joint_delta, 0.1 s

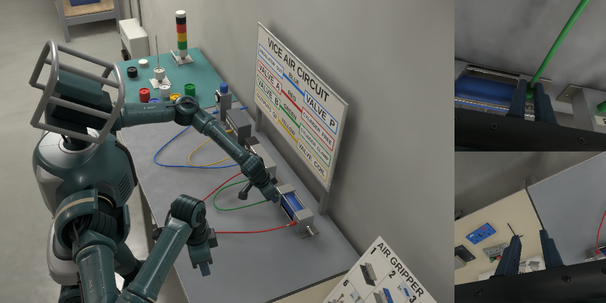R joints 133 87 -102 132 -73 105 -133, 305 -339 300, 15 0 -99, 0 100 0, 30. L joints 83 12 -106 66 63 -62 77, 629 68 50, 45 8 -89, -18 98 0, 13. Torso joints 446. Base. Camera 195 -1023 1269, 18 74 -65, 98 -22 1

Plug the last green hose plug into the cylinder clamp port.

L500501500500500500499511 B500500500
